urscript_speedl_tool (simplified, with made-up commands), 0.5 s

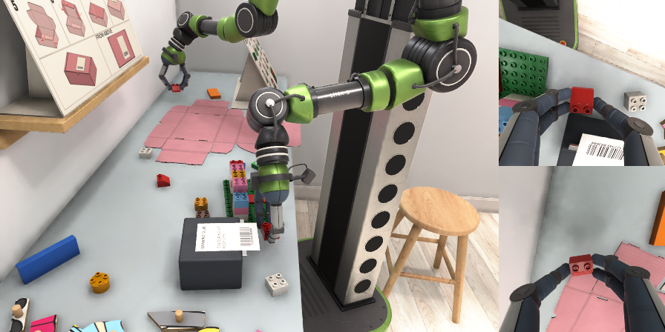R -274 460 1398, 0 100 0, 93 0 36, 28, tips 0 -23 145, 12 22 147, -12 22 146. L 56 478 572, 0 100 0, 21 0 -98, 28, tips 0 22 145, 12 -22 146, -12 -22 146. Base. Camera 1281, 2 50 86, 100 -3 0

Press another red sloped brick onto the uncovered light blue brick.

right: speedl(in_tool([-0.131, -0.010, -0.015, 0.01, 0.00, -1.28]), a=5)
right: rq_move(228)
right: set_thumb([0.000, 0.000, 0.000])
right: set_index([0.000, 0.000, 0.000])
right: set_middle([0.000, 0.000, 0.000])
left: speedl(in_tool([-0.034, -0.116, -0.217, 0.00, 0.01, 0.99]), a=5)
left: rq_move(228)
left: set_thumb([0.000, 0.007, 0.001])
left: set_index([0.000, -0.004, 0.000])
left: set_middle([0.000, -0.002, 0.000])
set_base([0.000, 0.000, 0.000])
